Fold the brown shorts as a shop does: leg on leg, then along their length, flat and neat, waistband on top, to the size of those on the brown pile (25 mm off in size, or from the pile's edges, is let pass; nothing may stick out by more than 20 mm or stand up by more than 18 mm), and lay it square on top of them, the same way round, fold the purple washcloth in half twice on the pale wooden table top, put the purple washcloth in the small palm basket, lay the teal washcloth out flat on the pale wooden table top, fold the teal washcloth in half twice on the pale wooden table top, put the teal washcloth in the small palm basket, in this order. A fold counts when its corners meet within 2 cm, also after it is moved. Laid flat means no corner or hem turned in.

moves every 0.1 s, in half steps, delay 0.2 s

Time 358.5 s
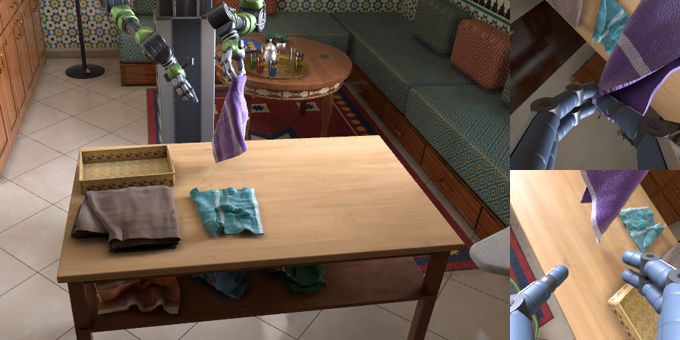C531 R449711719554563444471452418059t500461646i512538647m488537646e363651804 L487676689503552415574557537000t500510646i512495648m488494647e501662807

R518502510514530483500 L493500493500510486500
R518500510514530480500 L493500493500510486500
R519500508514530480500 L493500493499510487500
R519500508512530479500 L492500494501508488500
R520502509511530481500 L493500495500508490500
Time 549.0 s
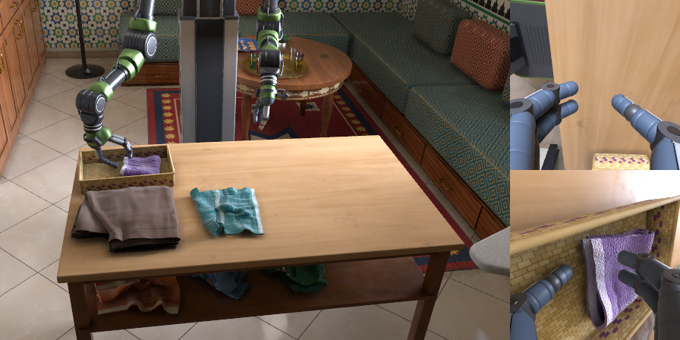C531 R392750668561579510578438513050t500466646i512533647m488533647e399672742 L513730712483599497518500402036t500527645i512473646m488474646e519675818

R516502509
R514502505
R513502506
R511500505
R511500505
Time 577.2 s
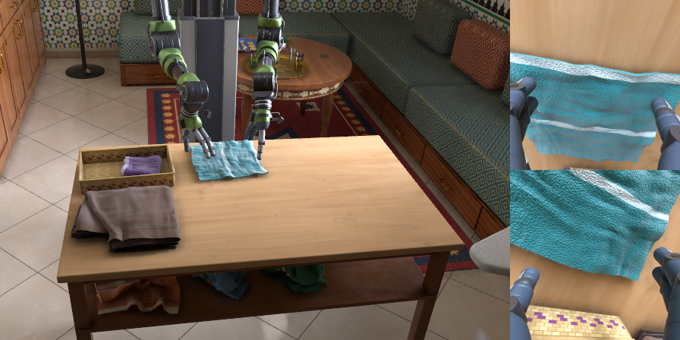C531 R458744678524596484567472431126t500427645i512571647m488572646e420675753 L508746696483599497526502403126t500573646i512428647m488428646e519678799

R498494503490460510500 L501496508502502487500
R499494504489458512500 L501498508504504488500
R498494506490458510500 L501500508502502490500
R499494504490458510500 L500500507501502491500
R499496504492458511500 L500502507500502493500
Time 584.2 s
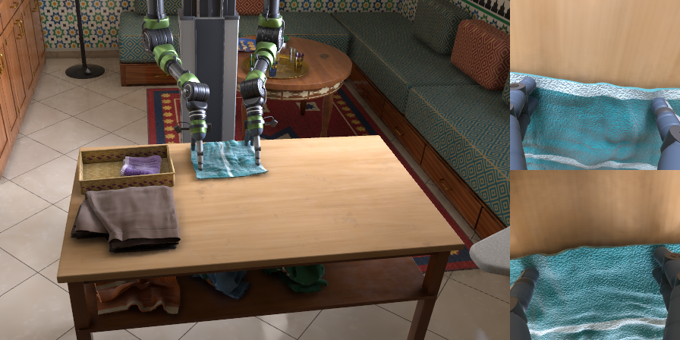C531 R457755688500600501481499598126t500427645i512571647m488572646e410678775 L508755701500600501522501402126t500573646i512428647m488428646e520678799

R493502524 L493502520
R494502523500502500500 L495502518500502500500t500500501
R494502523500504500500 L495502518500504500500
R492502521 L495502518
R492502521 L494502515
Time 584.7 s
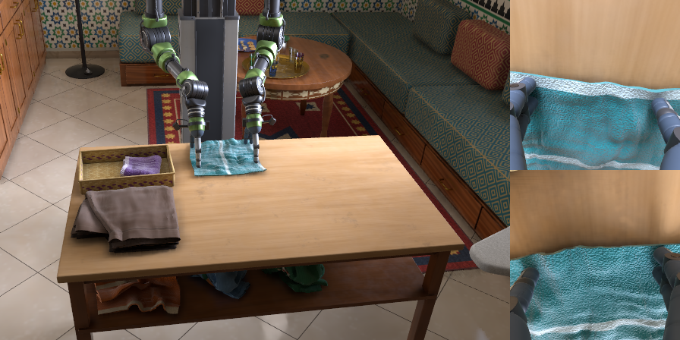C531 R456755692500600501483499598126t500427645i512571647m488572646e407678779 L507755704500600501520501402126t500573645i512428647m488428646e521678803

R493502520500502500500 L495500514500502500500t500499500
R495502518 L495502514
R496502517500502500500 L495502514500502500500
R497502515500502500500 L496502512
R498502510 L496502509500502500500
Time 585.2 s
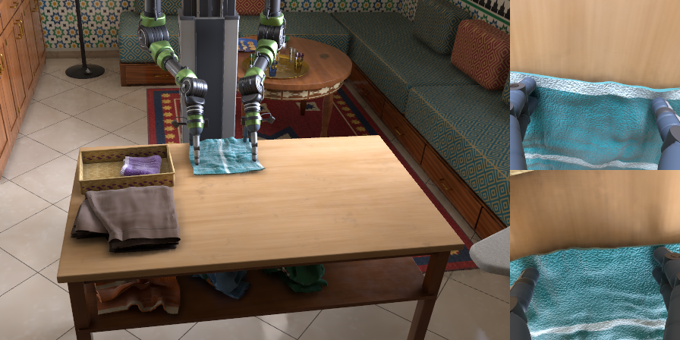C531 R454755697500600501485499599126t500427645i512571647m488572646e405677783 L506755708500600501518501402126t500573646i512428647m488428646e522677806

R499502509
L498502503
hold
hold
R499494504497500500500t500505500i500496500m500495500 L499494504497500500500t500496500i500504500m500505500
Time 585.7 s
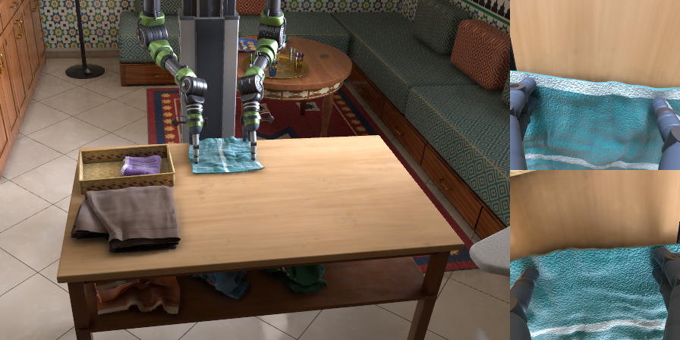C531 R453755699500600501486499599126t500427645i512571647m488572646e403677784 L505755710500600501517501401126t500573645i512428647m488428646e522677807

R498488506496500499500t500512500i500488500m500487500 L500488507496500499500t500488500i500512500m500512500
R499482509494500498500t500512500 L499482509493500500500t500488500m500512500
R500482507493498500500t500512500i500489500m500488500 L499482509493500500500t500489500i500511500m500512500
R501482506491498499500t500512500i500489500m500488500 L499480504491500499500t500489500i500511500m500512500
R502482504491498499500t500511500i500489500m500489500 L499482502491498499500t500489500i500511500m500511500
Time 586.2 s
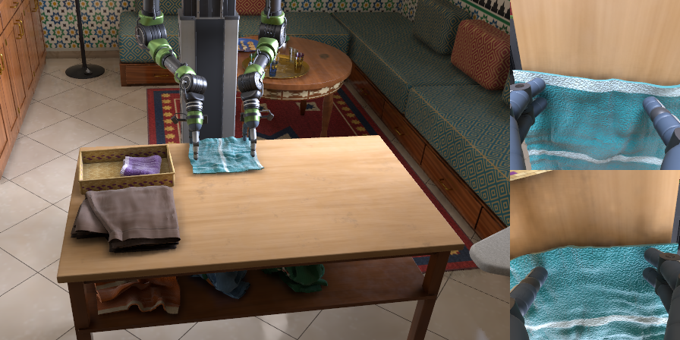C531 R453753700501600498486502599104t500439646i512560647m488560647e402677786 L505753711500600498517498401105t500562646i512439647m488440647e523677809

R502484504491498499500t500503500i500498500m500498500 L500484500491498499500t500498500i500501500m500501500
R503486502490498498500t500502500i500499500m500498500 L500488500490500498500t500494500i500504500m500504500
R504490501490498498500t500502500i500499500m500498500 L498492499490500498500t500500499i500499500m500501500
R503496500488498499500t500506500i500495500m500495500 L498496499490500498500t500496500i500504500m500505500
R503502500488498499500t500500499i500501500m500499500 L500500497490498498500i500502500m500502500
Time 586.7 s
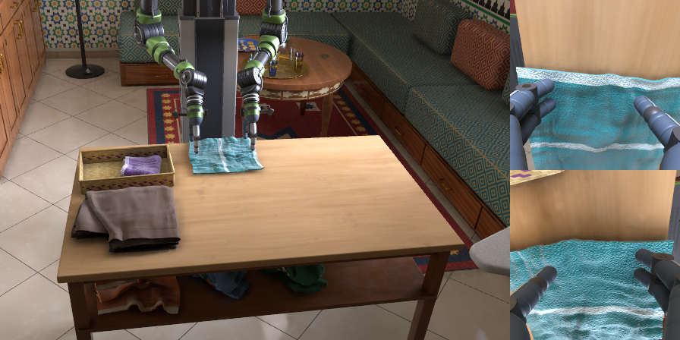C531 R454749700502600491484509598086t500448646i512552647m488551647e399676789 L505749710501600491517491402086t500552646i512448647m488449647e524676813

R502506501490498498500t500504500i500498500m500497500 L500504497490498498500t500497500i500501500
R502510501490498498500t500499500m500501500 L500510500490498498500t500494500i500504500m500504500
R502512504490498498500m500499500 L499514502488500499500t500499500i500500499m500501500
R501516506491498499500m500501500 L499516504491500499500t500501500i500501500m500499500
R500518507491498499500 L498518506491500499500m500498500
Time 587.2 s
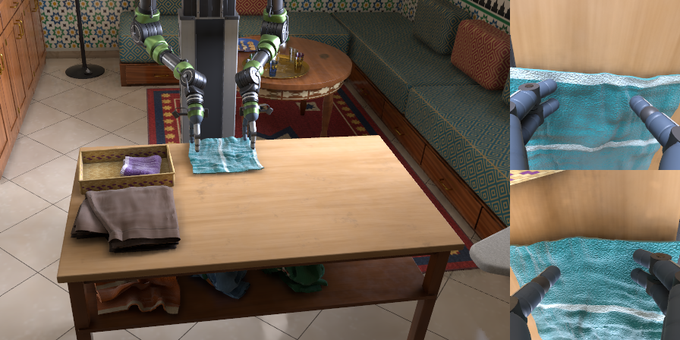C531 R454749700503599483483517597079t500452645i512549647m488548647e397675791 L505749710503599484518483403079t500548646i512451647m488452647e526676815

R501518506493498500500 L498518506493500500500
R501516506494498498500 L498518506493500500500i500501500
R500512503
R499506502498500499500
hold
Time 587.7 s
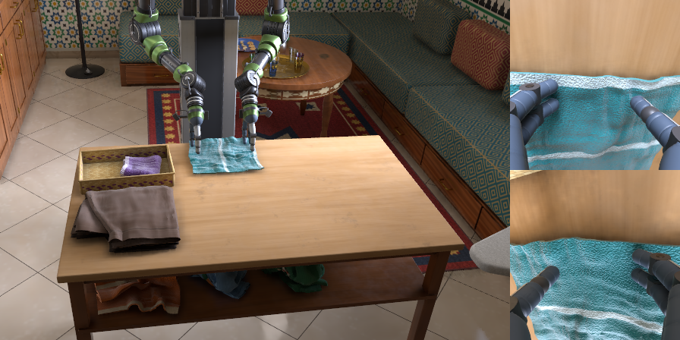C531 R455752701504597477481523596080t500451646i512549647m488548647e395675791 L505752710504597477518477404080t500549646i512451647m488452647e527675816

hold
hold
Ri500499499
R500504500 L500504500
Rm500499500
R500504500
L502504501
hold
Ri500501501
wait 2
R499504504497500500500 L499502504
R500502507 L498502506498500499500
R498502510496500499500 L498502510497500498500
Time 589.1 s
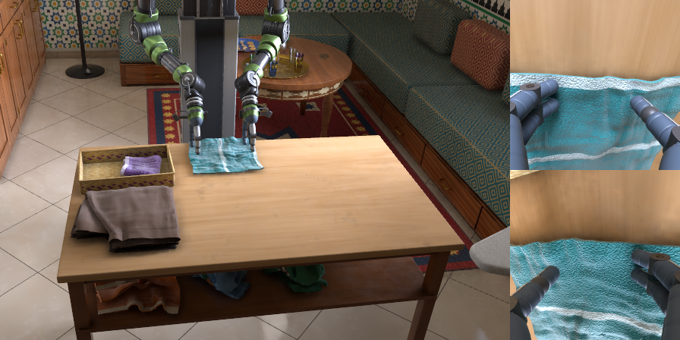C531 R454753701505597477482524595080t500451646i512548647m488548646e395675791 L505753710504597477518476405079t500549646i512452647m488452647e527675817

R498502513m500501500 L496502512496500499500m500499500
R497502515494500498500 L497502515494500498500
R496502517 L497500515493500500500i500499500
R497502518494500498500i500502500m500502500 L497500518
R497502518 L496502517496500499500
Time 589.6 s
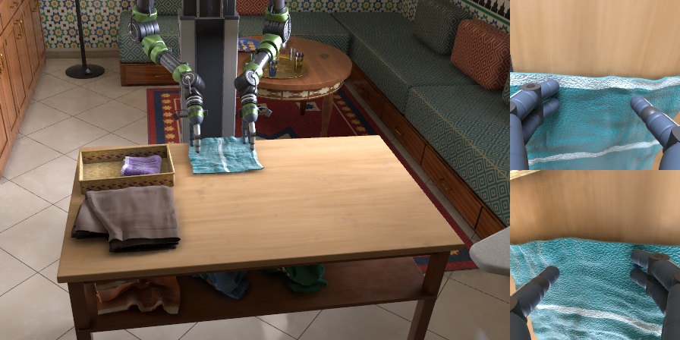C531 R454752703505597474482526595079t500451646i512547647m488547647e393674793 L504752712505597475518474405079t500549646i512453647m488453647e529674818

R497502515496500499500 L497502515496500499500m500498500
R498502513496500499500m500502500 L498502513496500499500i500498499
R498502510496500499500 L498502510496500499500
Ri500503499m500502500 L498502506
hold
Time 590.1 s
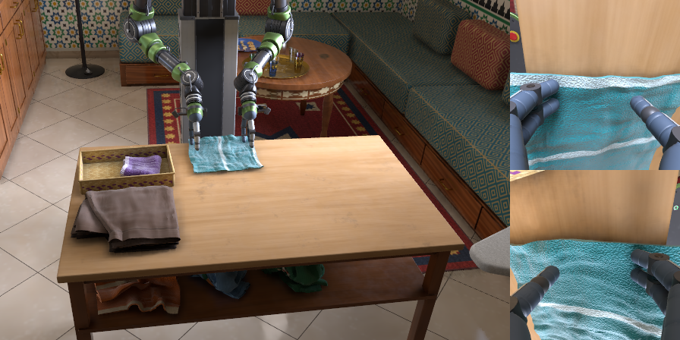C531 R453752706506596471482529594079t500451646i512547647m488547647e389673794 L504752716505596471518471406079t500549646i512453647m488453647e531673821

Rm500502500 Li500499500m500498500
hold
Ri500502500 Li500499501
hold
R500502503498500499500t500508500i500491501m500492500 L500502503t500492500i500510501m500508500
R499498504497500498500t500512500i500487501m500488500 L499498504496500499500t500488500i500512500m500512500
R498492506492498497500t500512500m500488500 L498494506493500500500t500488500i500512500m500512500
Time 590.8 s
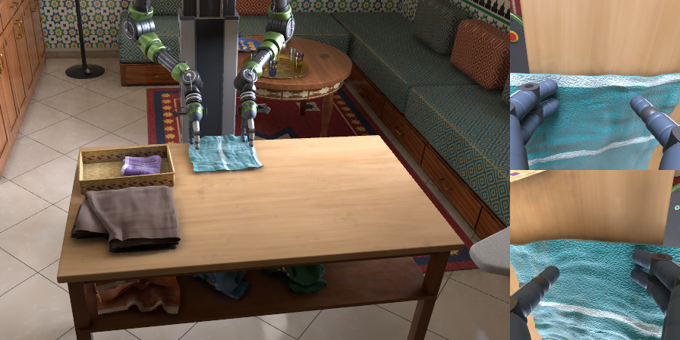C531 R453752707506595470482530594080t500451646i512549646m488548647e389673794 L504752716505595470518469406080t500549646i512451647m488452647e532673822

R500488507491498496500t500512500i500488500m500488500 L498488506492502501500t500489500i500512500m500512500
R499488509491498496500t500503500i500498500m500498500 L500488510489502502500t500497500i500503500m500502500
R498488513490498493500t500506499i500495499m500495499 L500486514486502502500t500497500i500503500m500503500
R496488517489498492500t500501500i500499500m500499500 L497488518486502502500t500498500i500501500
R495488521486498492500t500504499i500496499m500497499 L498488520486504502500t500494499i500504499m500505499
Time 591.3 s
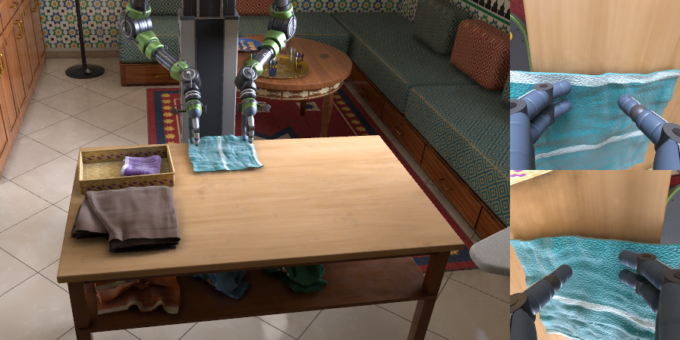C531 R453749708509593465482536591052t500466646i512535647m488534647e386672796 L504749718505593464517464408051t500535646i512466647m488466647e534672824

R496488524486498492500t500501500i500497500m500498500 L497490525486504502500t500499500i500501500m500501500
R494492530486496492500t500503500i500498500 L497492529483504503500t500496499i500504499m500504499
R494494533487496491500t500500501 L496494534483502503500t500501500i500502500m500501500
R491498538485496490500t500503500i500498500m500498500 L496498537483502503500
R492500539484498491500t500499500i500499500m500499500 L496500541483504503500
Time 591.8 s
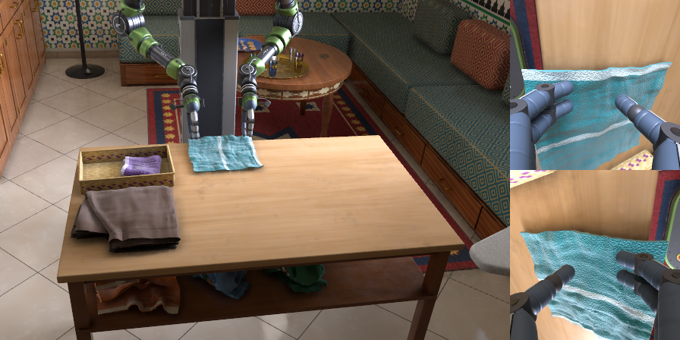C531 R452746712515589457483545587045t500469645i512531646m488531646e378669797 L503746722502589455516455412046t500531645i512468646m488468646e540669829

R490504542486498492500m500500501 L496504544483504503500
R492506543486496492500 L496506544483504503500
R492508543489496492500 L495508543486502502500
R493510541489498492500 L496510541486502502500
R492510539490498493500 L497510539489502502500
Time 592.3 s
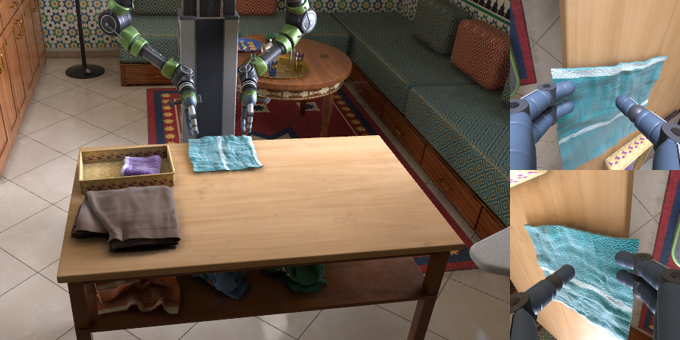C531 R450746721522582447484556581045t500469645i512530646m488531647e367666789 L502746731499582443515444418045t500532645i512470646m488469646e553666827

R493512534491498496500 L498512535489502502500
R494510530492498497500 L497510532492502501500
R495508521 L498508523
R496506512498500499500 L498506513497500500500
R498504506
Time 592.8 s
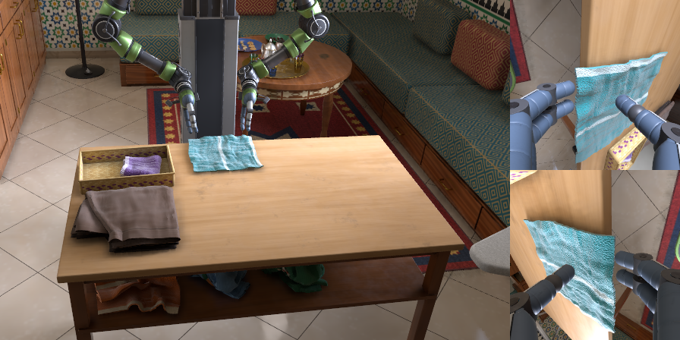C531 R449747730527576441485564576045t500469645i512530646m488531647e363665769 L501747740496576435514437424045t500532645i512470646m488469646e565665810

hold
hold
hold
R500510500 L500510500
R498520499 L503518500
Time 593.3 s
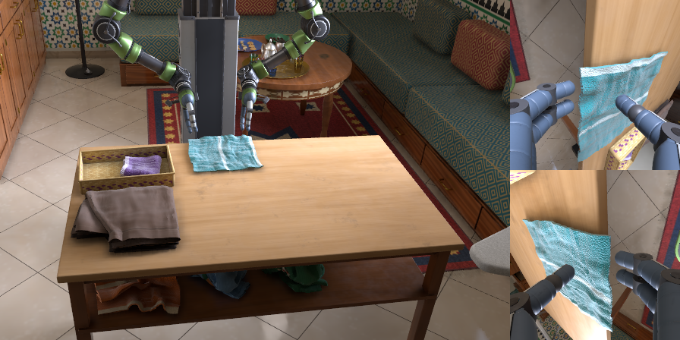C531 R449748731527576441486564576045t500469645i512530646m488531647e364665765 L501748741496576435515436425045t500532645i512470646m488469646e566665805

R498526499 L503526500
R500530497 L504528498
R499530494 L503530495
R499532492 L503530492
R499528487 L502528490
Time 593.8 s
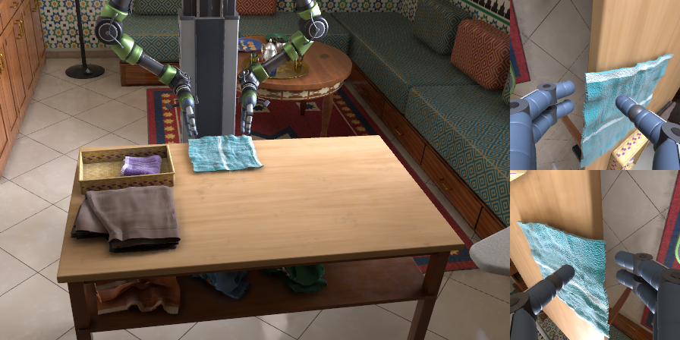C531 R448751730527576441486564576045t500469645i512530646m488531647e366666766 L501751740496576435515436425045t500532645i512470646m488469646e564666806

R501526484 L503526485
R504520481 L505522482
R505518479 L505516479
R503512478 L505512479
R503510478 L505510479
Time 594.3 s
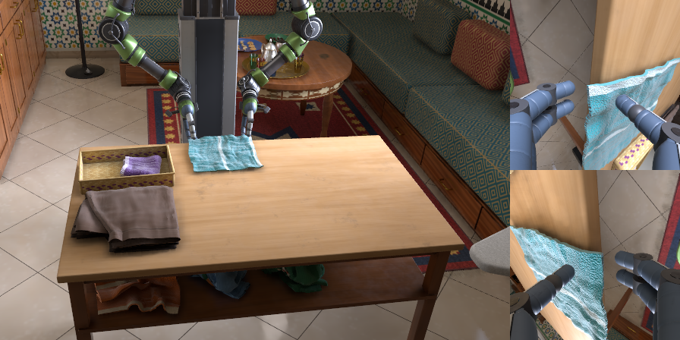C531 R449757727527576441486564576045t500469645i512530646m488531647e369668773 L502757737496576435515436425045t500532645i512470646m488469646e559668811

R502506480 L505506479
R504504481 L504504481
L504502488
L502502494
hold
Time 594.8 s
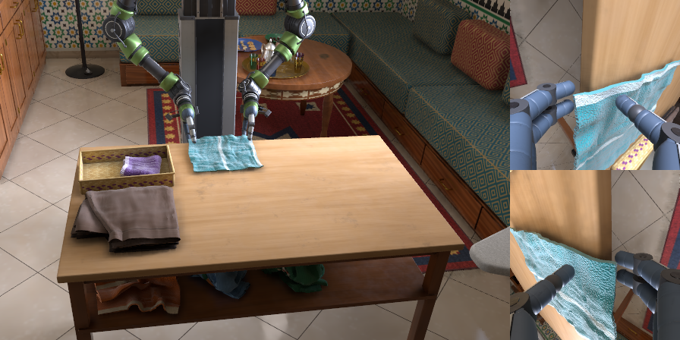C531 R449759722527576441486564576045t500469645i512530646m488531647e372669782 L503758733496576435515436424045t500532645i512470646m488469646e552669819

hold
hold
R499502502t500508500i500492500m500491500 L499502502t500492500i500508500m500508500
R498500503t500512500i500488500m500487500 L499502504t500489500i500511500m500511500
Rt500512500i500488500m500487499 L499500504t500489500i500511500m500511500
R499500504t500502500i500498500m500497499 L499500504t500499500i500501500m500501500
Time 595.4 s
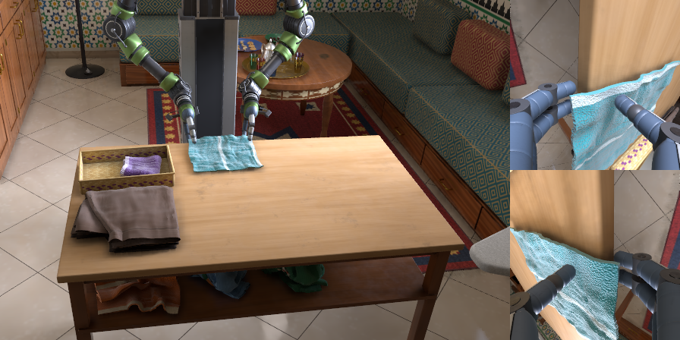C531 R450759722527576441486564576043t500470645i512529646m488530647e372669783 L503758732496576435515436425043t500531645i512471646m488471646e551669820

R499500504t500505498i500495498m500495498 L499500504t500495498i500504499m500504499
R499500504t500505498i500494498m500496499 L499500504t500499500i500501500m500501500
R499500504t500507498m500495499 L499500504t500495499i500504499m500504499
R499500504t500505499i500496499m500496499 L501500506t500492498i500506499m500506499
R499500504t500501500i500498500m500499500 L501502506t500499501i500502501m500501501
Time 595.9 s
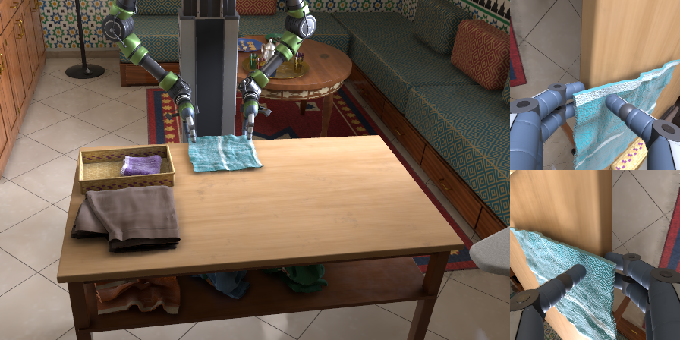C531 R449758723527576441486564576018t500483644i512518645m488517645e371669782 L503758733496576435515436425022t500520644i512481646m488480646e553668819

R499502504t500501500i500498500m500498500 L498502506t500500501i500501500m500500501
Rt500502500i500497500m500498500 Lt500496499i500504499m500504499
R500502503t500503499m500497499 Lt500499500i500501500m500501500
Rt500496502i500503501m500503501 Lt500501501i500499501
Lt500504502
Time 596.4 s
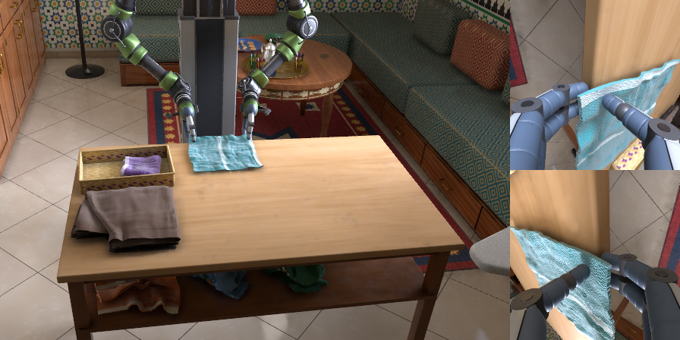C531 R449758724527576441486564576010t500486643i512514645m488514645e370668781 L503757734496576435515436425013t500515644i512485645m488484646e554668818

Rm500504502 Lm500499501
hold
Rt500501501i500499501m500499501 Lt500497500i500502500m500502500
Rt500504500i500496501m500495500 L502502501t500495500i500505500m500505500
R499502502t500505500 L500500503t500494500m500505500
R498500503t500506500i500495500m500494500 Lt500495500i500505500m500505500
R499500504t500505500i500494500m500495500 L498500503t500495500i500505500m500505500
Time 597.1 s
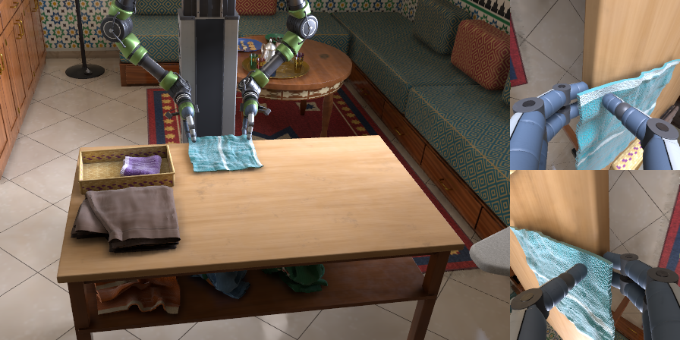C531 R449757724527576441486564576015t500483646i512516647m488516647e370668780 L503757734496576435515436425014t500516646i512485647m488485647e554668818

R499500504t500505500i500494500m500495500 L499500504t500494500i500505500m500505500
R500500503t500505500i500494500m500494500 Lt500494500i500505500m500505500
R500500503t500505500i500499500m500494500 L500500503t500494500i500505500m500505500
R500500503t500506500i500499499m500494500 L498500503t500493500i500506500m500506500
Rt500506499m500493499 Lt500498499i500507499m500507499
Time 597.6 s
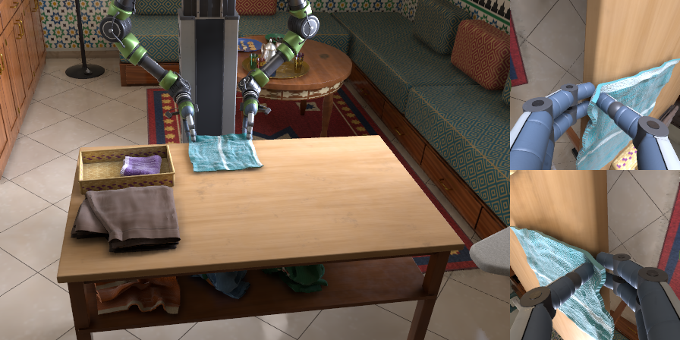C531 R449757724527576441486564576001t500491646i512510648m488508647e369668779 L503757735496576435515436425000t500509646i512492647m488491647e556668817

R499502502t500503499i500497499m500496499 Lt500498498i500507499m500508499
Rt500507497i500493498m500493497 Lt500491496i500506497m500507497
Rt500510495i500491497m500491495 Lt500487495i500507496m500507496
Rm500491496 Lt500486495m500507496
Rt500508496i500494498m500492496 Lt500487495
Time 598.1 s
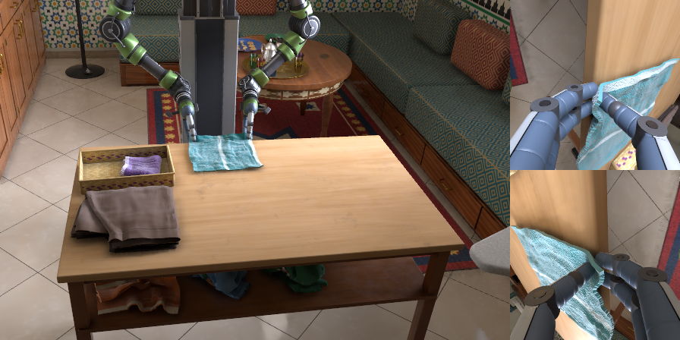C531 R449757725527576441486564576000t500492647i512508647m488507648e369668778 L503756735496576435515436425000t500510647i512495648m488494648e556668816

Rm500492497
Li500508497
hold
Rt500506498i500496499m500493498
Rm500494498
hold
R500496497 L501496498503500500500
R501488496503500500500 L501488496
R501482491506500502500 L503482492506500502500
R504478488507500500500t500507497m500493497 L502478487508500503500
R505478482509500501500i500495498 L504478483510500502500
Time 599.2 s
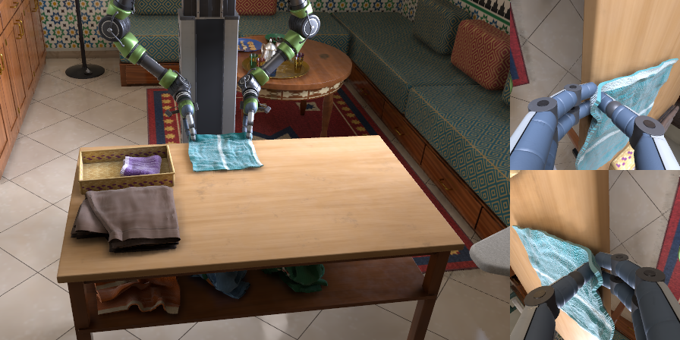C531 R449755725527577442486563576000t500492647i512509648m488507648e368668779 L503755735496577436515437424000t500507647i512494648m488493648e556667818

R504478481512500501500 L504478481510500502500
R504478476513500502500t500506497 L503478478513500502500
R504478473515500503500 L506478475515500503500
R505478469518500503500 L506478470517498504500
R506476467520502502500 L507478469519498504500
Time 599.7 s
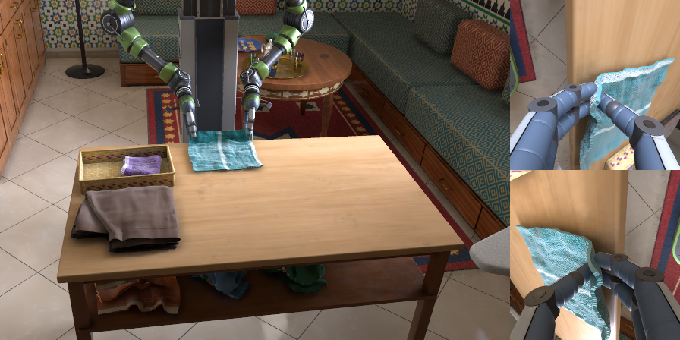C531 R450750721526581448485557581000t500492646i512507648m488507648e368666791 L503750731495581442516443419000t500507647i512494648m488493648e551666829

R507474466522502503500 L507476466521500505500
R508472464524500504500 L506472463524500504500
R506470463527500504500t500506498 L506470463525500506500
R506468463527500504500 L506468463528500505500
R508468464528500505500 L505470465530500506500
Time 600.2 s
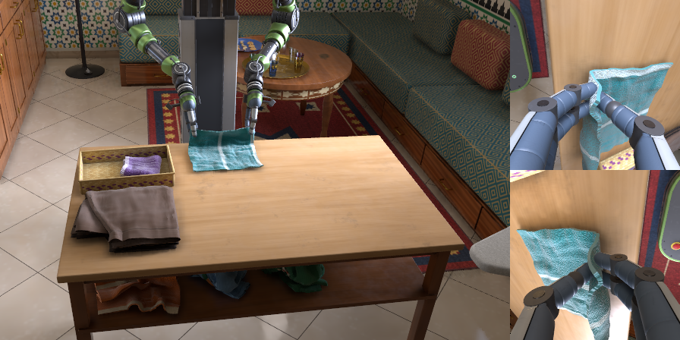C531 R451744713522590464484540590000t500492646i512507647m488507648e378667803 L505744724493590457519459411000t500507647i512494648m488493648e538667836

R507470466533500506500 L504470463531500507500
R508474464537500506500 L504474463536500508500
R509480462537500506500 L504480463537500506500
R512490462537498506500 L505490462537502506500
R509502462537498506500 L505502462537502506500
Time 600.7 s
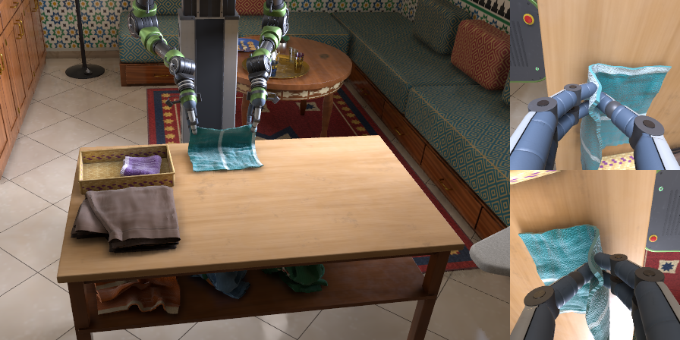C531 R452737705519597486485517597000t500493646i512507647m488507648e391671802 L507737716488597480521483404000t500507647i512494648m488493648e526671829

R508512461537500506500 L506512460537500506500
R508518461536500508500m500493497 L506518460537498506500
R508522461536500508500 L508522461536498508500
R508522461534502507500 L508522461534500507500
R508522461531502507500t500506498 L506522463533500506500
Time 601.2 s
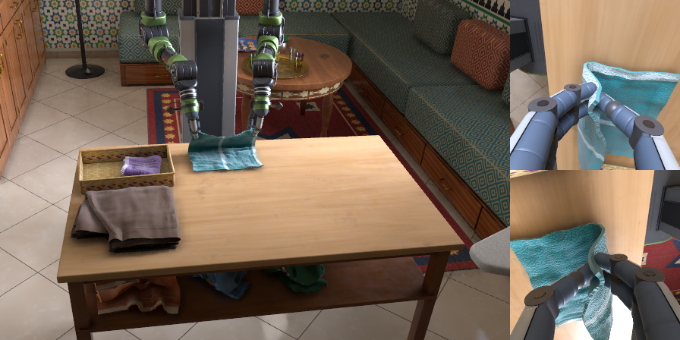C531 R454738697513598514484488598000t500493646i512507647m488507648e405677785 L508738707483598509521512403000t500507647i512494648m488492648e520677808

R506522463530502506500t500505498 L506522463529498503500
R505522465527500507500 L507522466527498504500
R506522467524500504500 L507522466524498504500
R506520467521500505500 L506520467522500503500
R507520469519502504500 L505520469519500504500
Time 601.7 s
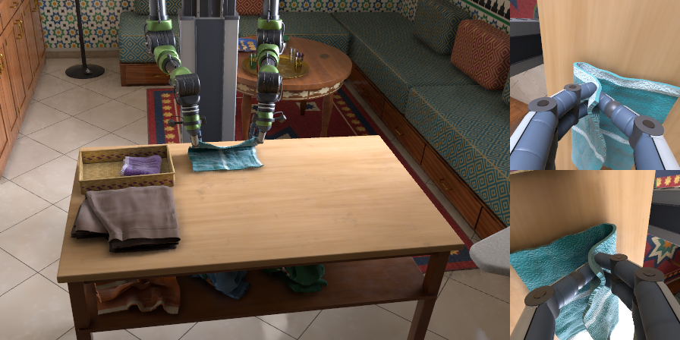C531 R456743688509592538486463592000t500493646i512508648m488508648e414677765 L509743699478592532521536409000t500507647i512494648m488492648e519677785

R506520470517502504500 L505520472516500501500
R505520472513502502500 L505520472513498502500
R504518473510500502500 L504518473512498501500
R506516475509500501500 L504516473509500501500
R504516476508500503500 L504516476509500501500
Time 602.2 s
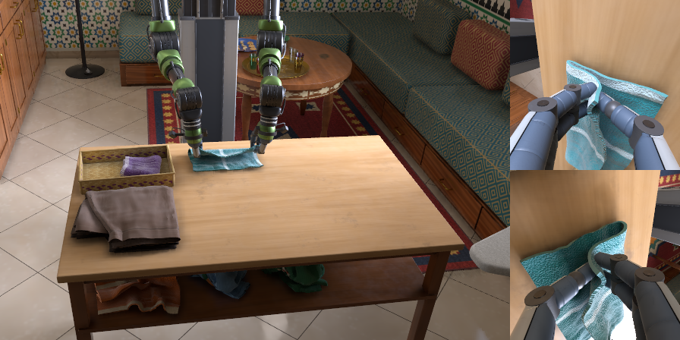C531 R457747682507586550488450586000t500494646i512508648m488508648e420674749 L510747692475586544521549416000t500507647i512494648m488492648e519674769

R503516478508500503500 L505516479509500501500
R502514480506500502500 L504516481
R504512481506502502500 L503514482506500502500
R504512483506502502500 L501512484504500501500
R503510485 L503508485504498501500
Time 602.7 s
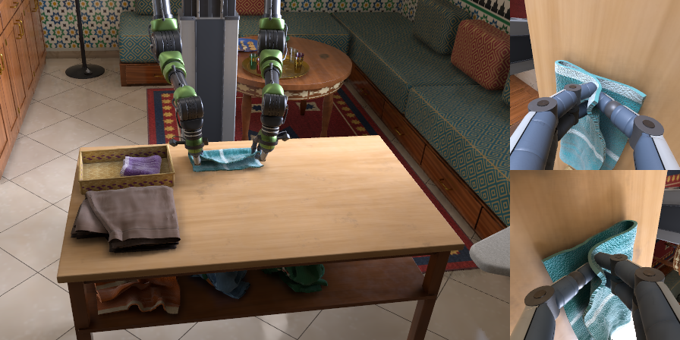C531 R458750676505583556489445583000t500494646i512508648m488508648e424670738 L511751687475583550520555419000t500507647i512494648m488492648e520670757

R501508491503500500500 L502506490503498500500
hold
hold
hold
L500502503
